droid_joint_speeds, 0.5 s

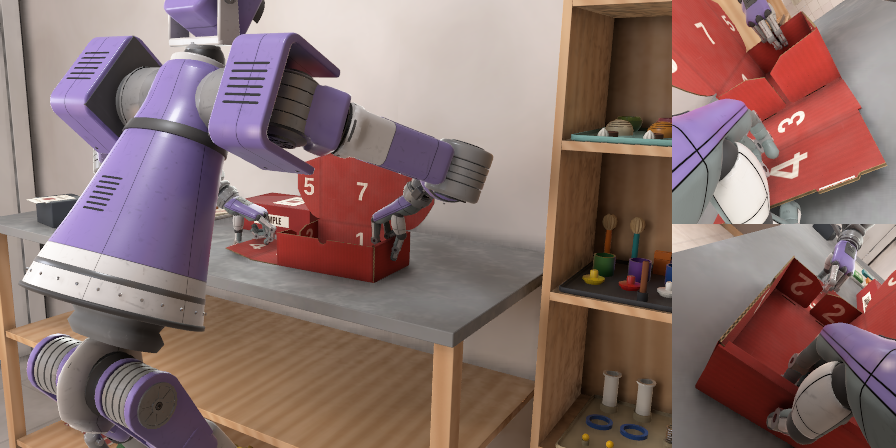R joints 90 38 -76 79 103 -63 -63, 526 -98 46, 2 0 -100, -4 100 0, 4, tips 15 35 124, 22 53 123, 5 54 121, -11 43 54. L joints 72 54 -59 64 123 -64 -88, 520 283 4, 6 -22 -97, -25 94 -22, 29, tips 16 -16 107, 16 -78 107, 6 -44 74, -10 -40 66. Torso joints 439. Base. Camera -741 -844 433, 80 56 -21, 58 -82 1

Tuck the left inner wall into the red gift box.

[0.00, 0.00, 0.00, 0.00, 0.00, 0.00, 0.00, 1.00, 0.000, 0.000, 0.000, 0.000, 0.000, 0.000, 0.000, 0.000, 0.000, 0.000, 0.000, 0.000, 0.07, 0.13, 0.03, 0.33, 0.11, 0.05, 0.22, 0.70, -0.002, 0.000, 0.000, 0.000, 0.000, 0.000, 0.000, 0.000, 0.000, 0.000, 0.000, 0.000, 0.000, 0.000, 0.000, 0.000]
